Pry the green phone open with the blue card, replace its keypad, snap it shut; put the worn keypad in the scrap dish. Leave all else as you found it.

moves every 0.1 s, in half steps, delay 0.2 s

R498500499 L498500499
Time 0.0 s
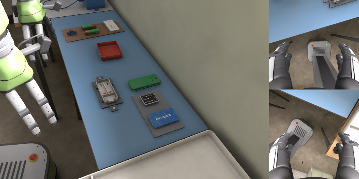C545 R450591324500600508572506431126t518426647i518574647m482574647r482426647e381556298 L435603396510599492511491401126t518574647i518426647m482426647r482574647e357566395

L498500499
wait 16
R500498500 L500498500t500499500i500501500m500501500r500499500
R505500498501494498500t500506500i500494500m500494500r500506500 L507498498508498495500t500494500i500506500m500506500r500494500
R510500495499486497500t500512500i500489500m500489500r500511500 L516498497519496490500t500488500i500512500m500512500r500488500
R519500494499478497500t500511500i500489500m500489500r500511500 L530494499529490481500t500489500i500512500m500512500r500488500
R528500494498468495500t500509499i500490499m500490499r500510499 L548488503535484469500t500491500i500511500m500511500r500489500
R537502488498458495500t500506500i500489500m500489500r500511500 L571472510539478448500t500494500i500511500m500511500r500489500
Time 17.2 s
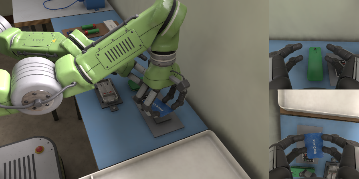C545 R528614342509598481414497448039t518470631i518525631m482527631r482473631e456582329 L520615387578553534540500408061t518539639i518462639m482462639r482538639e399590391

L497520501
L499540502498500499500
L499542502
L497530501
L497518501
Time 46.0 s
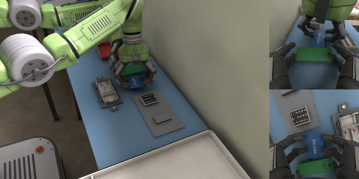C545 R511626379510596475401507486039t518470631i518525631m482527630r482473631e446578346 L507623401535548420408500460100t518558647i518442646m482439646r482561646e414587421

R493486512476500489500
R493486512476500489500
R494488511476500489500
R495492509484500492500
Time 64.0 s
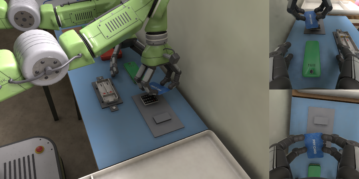C545 R529617364514594469414496450039t518470631i518525631m482527631r482473631e456575342 L509621397537553424410500457125t518570647i518430646m482430646r482573646e413586418

L490484498499454497500
L490488498499448497500
L492494499499446497500
L493496497499444497500
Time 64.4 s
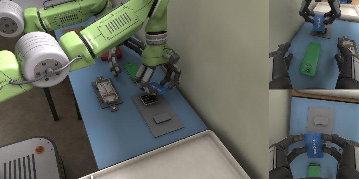C545 R529617364514594469414497450039t518470631i518525631m482527631r482473631e456575342 L508618398563553442432501427124t518570647i518430646m482430647r482570646e398591411

L493498497499444497500
L494498498499444497500
L494498498501444498500
L494496498501444496500
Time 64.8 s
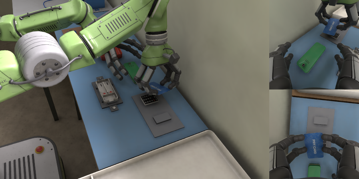C545 R529617364514594469414497450039t518470631i518525631m482527631r482473631e456575342 L508618398581552473468500405124t518570647i518430646m482430647r482570646e382594404

L494496498501444496500
L495498496499446497500
L495498496499446497500
L496496499501450498500
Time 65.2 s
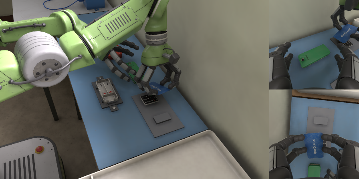C545 R529617364514594469414497450039t518470631i518525631m482527631r482473631e456575343 L507617399586550503503500400124t518570647i518430646m482430647r482570646e376592401

L498496499501456498500
L497498501501464498500
L498498499501472498500
L498500499500484500500
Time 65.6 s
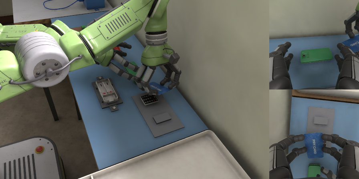C545 R529617364514594469414497450039t518470631i518525631m482527631r482473631e456575343 L507617399581549532537500407124t518570647i518430646m482430647r482570646e380593399

L498498499500494500500
hold
hold
L507512492
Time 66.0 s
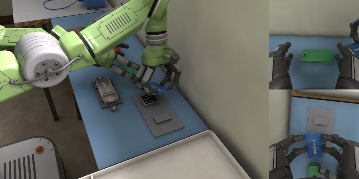C545 R529617364514594469414497450039t518470631i518525631m482527631r482473631e456575342 L507617399580549536541500409124t518570647i518430646m482430647r482570646e383593398

L516526487500498500500
L512530490
L504526495
L499514497
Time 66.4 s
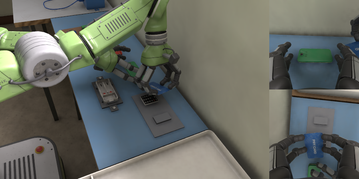C545 R529617364514594469414497450039t518470631i518525631m482527631r482473631e456575342 L509622397579549537542500409124t518570647i518430646m482430647r482570646e385595396

hold
hold
hold
Lt500498500i500503500m500502500r500497500
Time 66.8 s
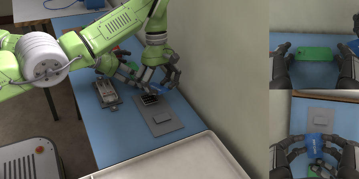C545 R529617364514594469414497450039t518470631i518525631m482527631r482473631e456575342 L509623397579549537542500409124t518570647i518430646m482430647r482570646e385595396

Lt500492500i500509500m500508500r500491500
Lt500489500i500512500m500511500r500488500
Lt500490500i500512500m500511500r500488500
Lt500493500i500505500m500498500r500501500
Lt500495500i500504500
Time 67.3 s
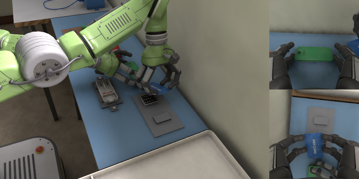C545 R529617364514594469414497450039t518470631i518525631m482527631r482473631e456575342 L509623397579549537542500409101t518559647i518442647m482437646r482562646e385595396

Lt500496502i500518501m500521502r500479502
Lt500476500i500546493m500552496r500448495
Lt500456493i500566477m500576480r500425479
Lt500457489i500556473m500580474r500421473
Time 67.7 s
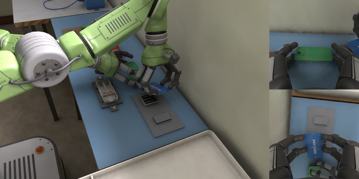C545 R529617364514594469414497450039t518470631i518525631m482527631r482473631e456575342 L509623397579549537542500409050t518540648i518474645m482438647r482560646e385595396

Lt500481495i500522491m500574480r500426479
Lt500538504i500442516m500510499r500491500
Lt500539504
Li500449509m500512499r500489500
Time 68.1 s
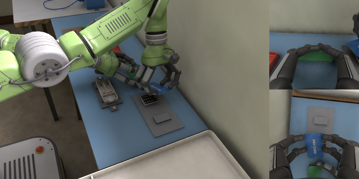C545 R529617364514594469414497450039t518470631i518525631m482527631r482473631e456575342 L509623397579549537542500409037t518534647i518482644m482438646r482561646e385595396

Lm500514501r500487501
Li500492499m500516501r500485501
Lm500518502r500483502
Lm500519502r500482502
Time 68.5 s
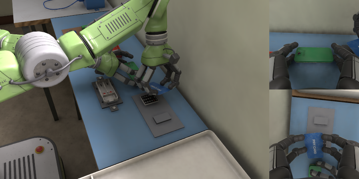C545 R529617364514594469414497450039t518470631i518525631m482527631r482473631e456575342 L509623397579549537542500409091t518554647i518447647m482438645r482562645e385595396

Lm500520502r500480501
Lm500522502r500479501
Lm500523502r500477501
Lm500525502r500476501
Lm500527502r500474501
Lm500528502r500473501
Lm500529502r500471501
Lm500531501r500470501
L497498501500502500500m500532501r500469501
L495500502500510500500m500534501r500467501
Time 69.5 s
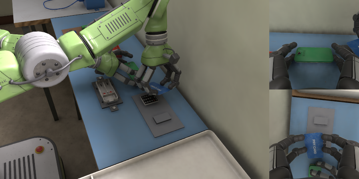C545 R529617364514594469414497450039t518470631i518525631m482527631r482473631e456575342 L509623397579549537542500409092t518554647i518446646m482439645r482561645e385595396

Re502498501 L494500504500522500500m500535501r500466501e476514512
L493500506500534500500m500536500r500464500
L495500509500544500500m500537500r500463500
L494502511500550500500m500538499r500461500
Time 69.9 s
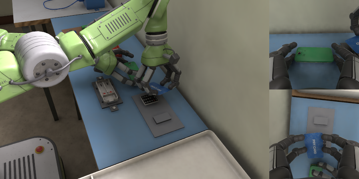C545 R529617364515594469414497450039t518470631i518525631m482527631r482473631e456575342 L508623398585549521523500403092t518554647i518446646m482439646r482562645e381597399

L494502511500550500500m500540499r500460500
L494502511500552500500m500541498r500458499
L496502509500552500500m500542498r500457498
L498502510500554500500m500543498r500456498
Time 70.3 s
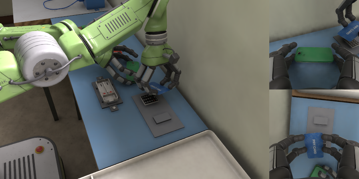C545 R529617364515594469414497450039t518470631i518525631m482527631r482473631e456575342 L508623399586549488486500401093t518554647i518446646m482439646r482562645e376595402

L499502508500554500500m500544497r500454497
L498502506500554500500m500545497r500453497
L498502506500554500500m500546496r500452496
L500502506500554500500m500547496
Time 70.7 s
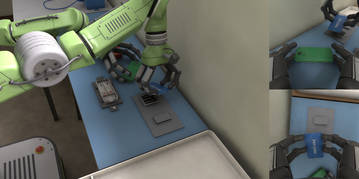C545 R529617364515594469414497450039t518470631i518525631m482527631r482473631e456575342 L507623400578549460454500411093t518554647i518446646m482439646r482561645e384596406

R497500503 L502502507500554500500
R490500522 L502504505499552502500
R480502542 L502504505501548503500
R472504556500502500500 L500506504502540501500
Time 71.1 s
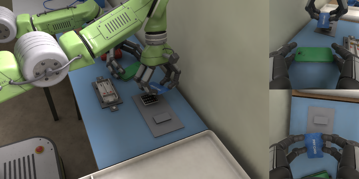C545 R528617366515594469414497450039t518470631i518525631m482527631r482473631e456575343 L508623400557548433424500435093t518554647i518446646m482439646r482561645e400593414

R471506560 L499506502502532501500
R477512549 L498506499502524501500
R483520534 L498506499502516501500
R490524520 L498506499502510501500
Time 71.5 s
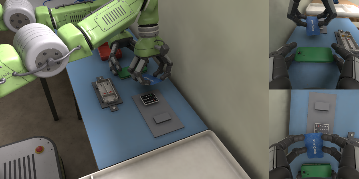C545 R523619377514594468413497450039t518470631i518525631m482527631r482473631e455573349 L508623401539548421410501456093t518554647i518446646m482439646r482561645e412588420

R494526511
R497516503
hold
hold
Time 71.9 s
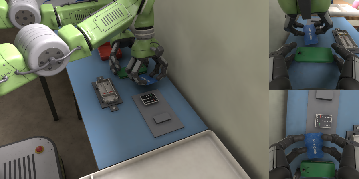C545 R522624381514594469413497450039t518470631i518525631m482527631r482473631e454575351 L508623401536548420409501460093t518554647i518446646m482439646r482561645e414587421

R496500505500498500500
R494500511
R494500511
R495500509
R495500507
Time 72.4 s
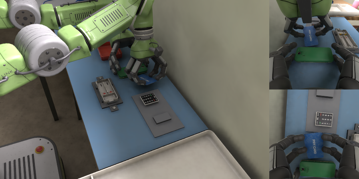C545 R521624382514594469414496450039t518470631i518525631m482527631r482473631e454575351 L508623401536548420409501460093t518554647i518446646m482439646r482561645e414587421

hold
R497500501
R497500501
R497500501
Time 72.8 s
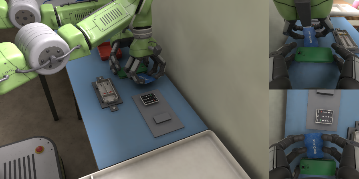C545 R520624383515594469414496450039t518470631i518525631m482527631r482473631e454575352 L508623401536548420409501460093t518554647i518446646m482439646r482561645e414587421

R497502501
hold
R498500499
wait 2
R496494505489500496500
R495490509480500490500
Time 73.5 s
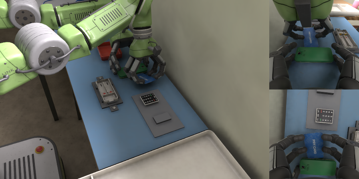C545 R520625383514594469414497450039t518470631i518525631m482527631r482474631e454575352 L508623401536548420409501459093t518554647i518446646m482439646r482561645e414587421

R494488511476500489500
R492488510475500488500
R492490510476498489500
R495492509483498489500
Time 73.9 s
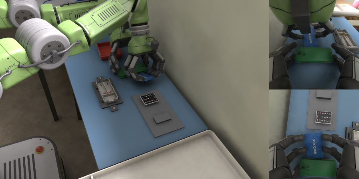C545 R520622384520587456413495451039t518470631i518525631m482527631r482474631e453573358 L508623401536548420409501459093t518554647i518446646m482439646r482561645e414587421

R496496505491496490500
R496500500498494493500
R496500500502496494500
hold
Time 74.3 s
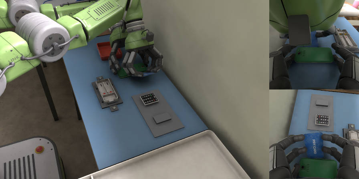C545 R519621385528580448414497449039t518470631i518525631m482527631r482473631e451574360 L507623401536548420409501459093t518554647i518446646m482439646r482561645e414587421

R498500499501498498500
hold
hold
R498502499502498501500
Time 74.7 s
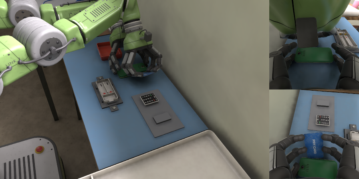C545 R519621385530580448415499448039t518470631i518525631m482527631r482473631e450575360 L507623401536548420409501459093t518554647i518446646m482439646r482561645e414587421

R499502497505502508500
R502506494511506517500
R503508493517504517500
R502510490522502515500
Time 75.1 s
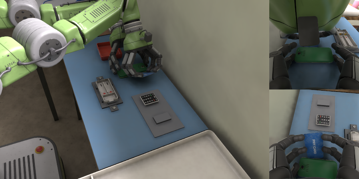C545 R519621385526583450414497449039t519470631i518525631m482527631r482473631e452573359 L507623401536548420409501459093t518554647i518446646m482439646r482561645e414587421

R502512490525500512500 Lm500547496
R501512492524500511500
R502508494514500508500
R501502498506500502500
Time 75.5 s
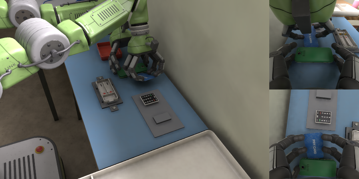C545 R520624384516593466414496450039t518470631i518525631m482527631r482473631e453574353 L507623401536548420409501460093t518554647i518446646m482439646r482561645e414587421

hold
hold
R499498497
R500498496
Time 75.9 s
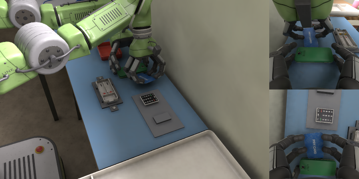C545 R520625384515594469414497449039t518470631i518525631m482527631r482474631e454575352 L507623401536548420409501460093t518554647i518446646m482439646r482561645e414587421

R501496492
R496494488501506498500
R465494478504542484500
R438496472504572472500
R449498483503556480500
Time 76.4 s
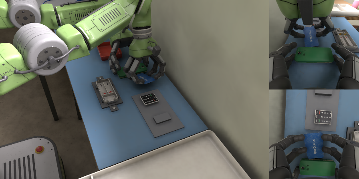C545 R518624381515594468408502461039t518470631i518525631m482527631r482474631e451575350 L508623401535548420408501460093t518554647i518446646m482439646r482562645e414587421

R478500496501522492500
R494500504
R499502504
R497502503499500502500
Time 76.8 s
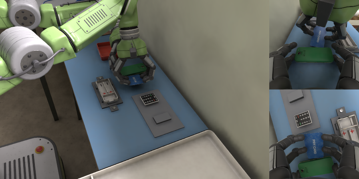C545 R511623379516592465402512484039t518470631i518525631m482527631r482474631e446575348 L507623401535548420408501460093t518554647i518446646m482439646r482562645e414587421

R497502503
R497500501
R497502501
hold
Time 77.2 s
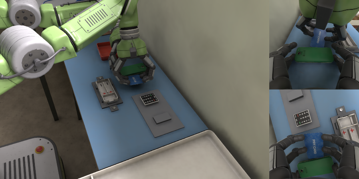C545 R511624380516592465402511485039t518470631i518525631m482527631r482473631e446575348 L507623401535548420408501460093t518554647i518446646m482439646r482561645e414587421

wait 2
R496494505489502496500
R493490508478502490500
R491488512473500487500
R493488512475500488500
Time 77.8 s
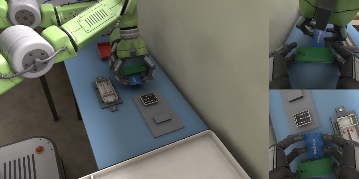C545 R511623380517590460402512485039t518470631i518525631m482527631r482473631e446574351 L507623401535548420408501460093t518554647i518446646m482439646r482561645e414587421

R495492509481502495500
R496496505489504502500
R499500504493506506500
R499500502495506507500
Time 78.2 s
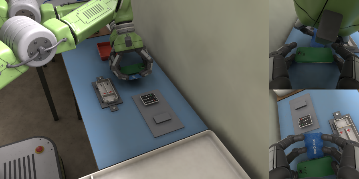C545 R510621381522581445403515484039t518470631i518525631m482527631r482473631e447571357 L507623401535548420408501460093t518554647i518446646m482439646r482561645e414587421

R497502501498504506500
R497502501500504504500
hold
hold
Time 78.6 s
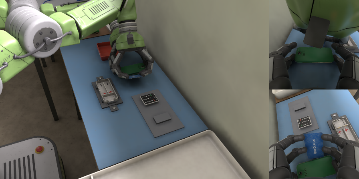C545 R510621381517580442402511486039t518470631i518525631m482527631r482474631e449568359 L507623401535548420408501460093t518554647i518446646m482439646r482561645e414587421

R497500501499500502500e503496503 Le499524497
R497502501502500501500
R499506497513494499500
R501510492527490495500
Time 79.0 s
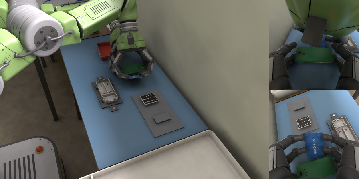C545 R510621381516580442401510487039t518470631i518525631m482528631r482474631e449567359 L507623401535548420408501460093t518554647i518446646m482439646r482561645e414589421

R501514487533494502500
R502514488533498510500
R503510493521500508500
R501504498507500503500
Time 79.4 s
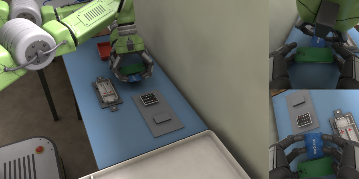C545 R510624380517591462402512485039t518470631i518525631m482527631r482473631e446574349 L507623401535548420408501460093t518554647i518446646m482439646r482561645e414589421

R498500499
hold
R499502497502500501500
R500506496514500508500
